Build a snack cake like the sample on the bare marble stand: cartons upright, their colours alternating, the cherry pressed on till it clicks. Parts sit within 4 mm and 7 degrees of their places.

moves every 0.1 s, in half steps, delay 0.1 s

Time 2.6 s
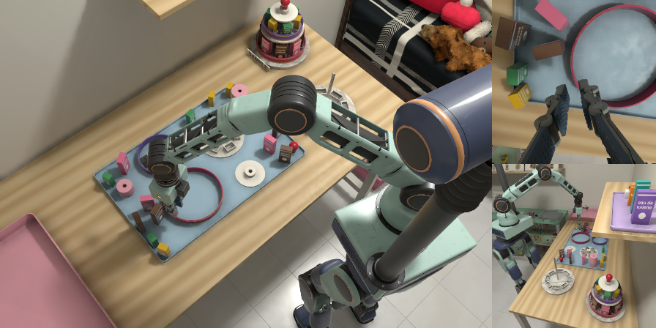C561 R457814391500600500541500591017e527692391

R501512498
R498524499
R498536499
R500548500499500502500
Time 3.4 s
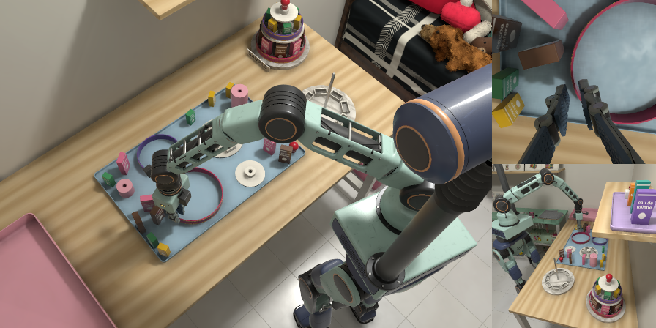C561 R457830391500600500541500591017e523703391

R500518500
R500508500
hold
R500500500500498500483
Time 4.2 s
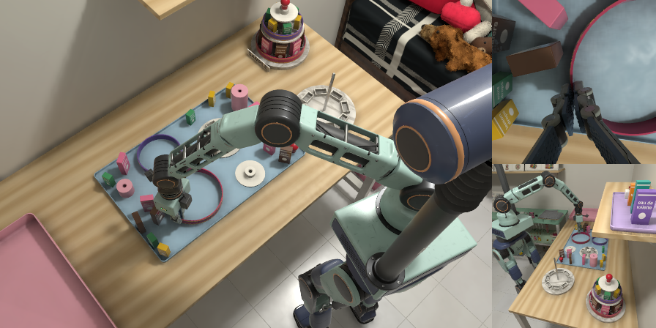C561 R457834391500600500540500591003e522704391

hold
hold
hold
R503482502
R508462507500502500500
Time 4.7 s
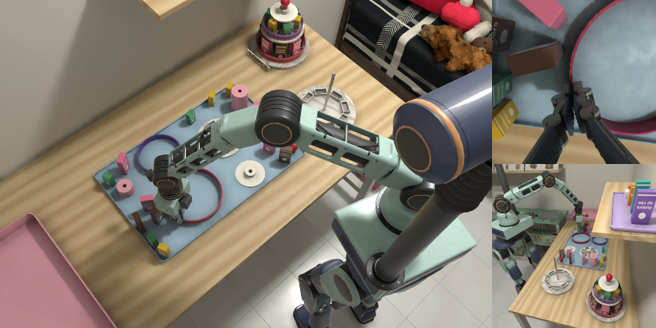C561 R457833391500600500540500591002e523703391

R520452521500506500500
R536452537501510498500
R551452555501514498500
R562454564498516499500
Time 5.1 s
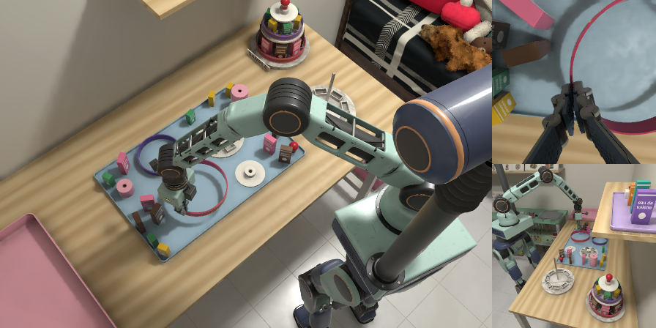C561 R462823396499600500545500589002e529691395

R568454570498518499500
R568454570501518498500
R566454569501518498500
R566456569499518497500
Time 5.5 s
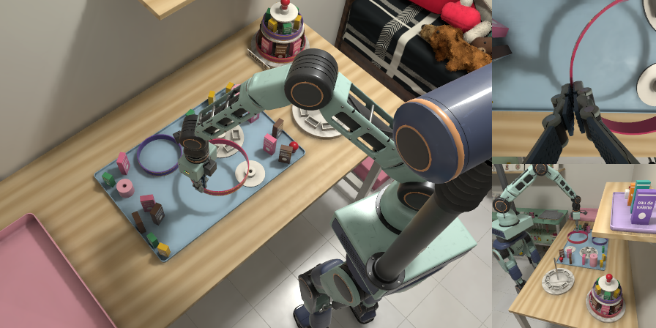C561 R477813411499600500557501582002e540679401

R567456572499518497500
R568456570501518498500
R566454569501518498500
R566456569501516498500
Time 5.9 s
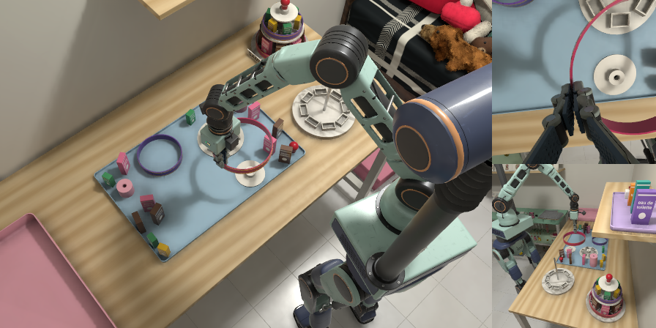C561 R492803427499600500568500574002e552670406

R568456570500518500500
R566456569500518500500
R566454569499518497500
R566456569499518497500
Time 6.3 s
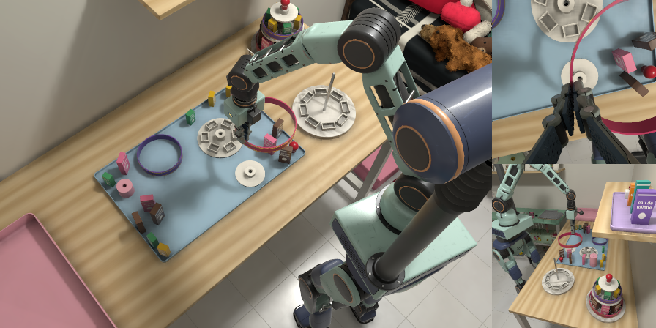C561 R507793442499600500577501564002e564663409

R566456569501518498500
R566456566500516500500
R565458568500516500500
R564460569501518498500
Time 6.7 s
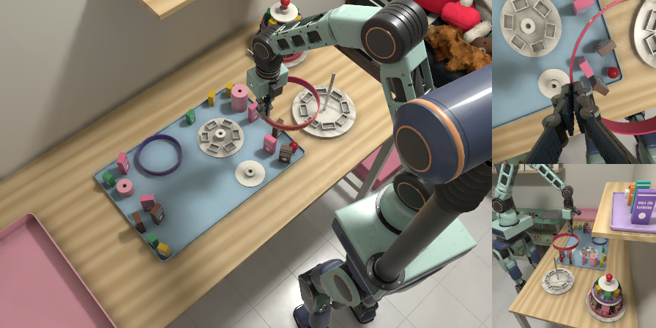C561 R522783457499600500585501553002e574659410

R566472569501518498500
R565490568501516498500
R563504567500516500500
R557514561500516500500
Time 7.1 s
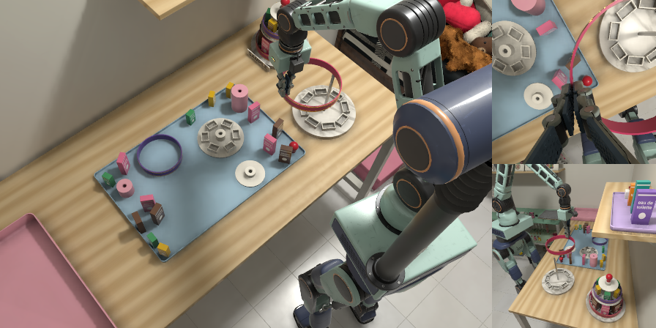C561 R536778472500600500591500541002e579659414

R547534546501512498500
R535556535501510498500
R524578526
R520594521503504499500
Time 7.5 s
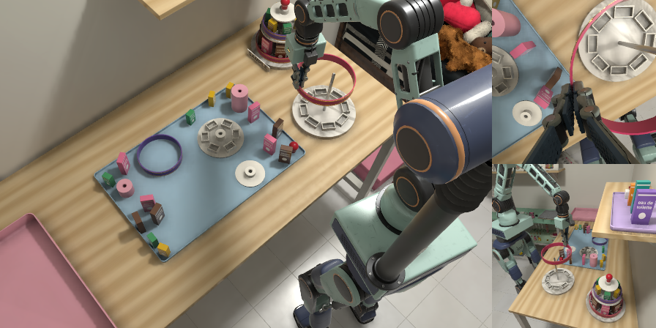C561 R546788482500600500594500533002e579665423

R518602517503506499500
R516602516
R516598516502504501500
R516590516502504501500
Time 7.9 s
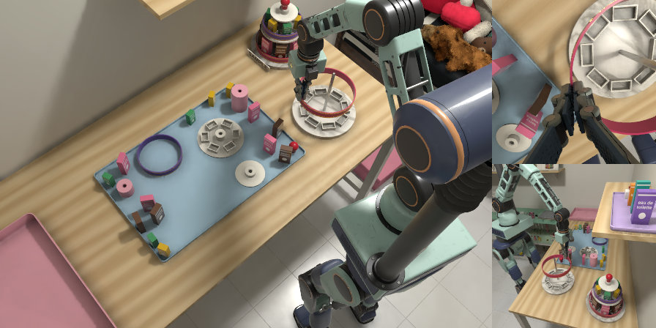C561 R550810486500600500595500530002e575676434

R510564511
R504542505500502500500
R502522501
hold
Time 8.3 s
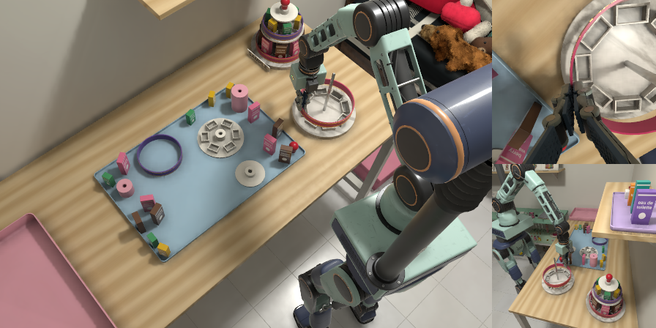C561 R552823488500600500596500528002e574683440

hold
hold
R499508502
R498516503
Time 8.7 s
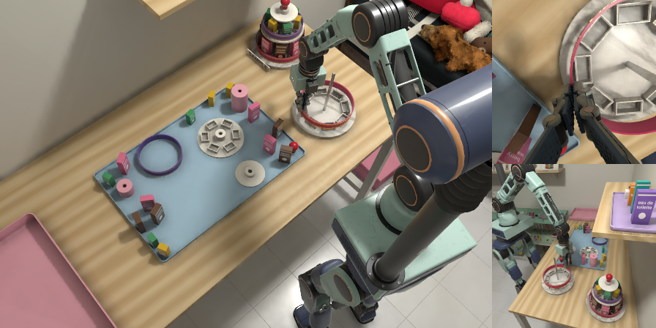C561 R552823488500600500596500528002e574684440

R500520504
R499518502
R500516500
R500514500
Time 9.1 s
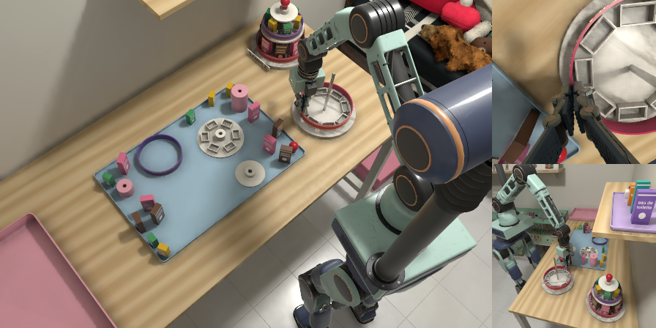C561 R551828488500600500596500528002e573687442

R500512500
R500510500
hold
hold
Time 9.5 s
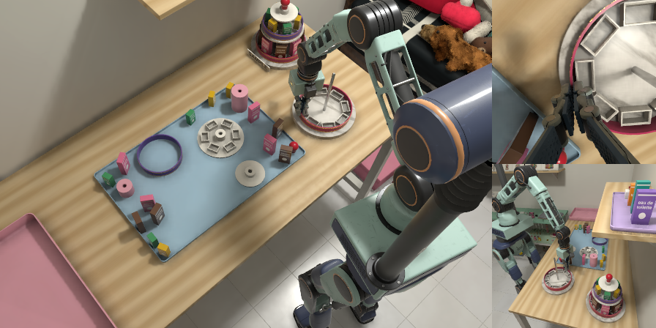C561 R551830488500600500596500528002e573688442

hold
R500500500500500500510
R500500500500500500507
hold
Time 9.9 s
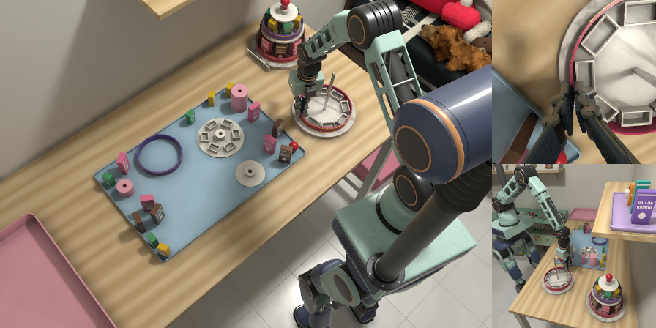C561 R551830488500600500596500528013e573688442

hold
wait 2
R497482501
R492462502
R474450505500502500500
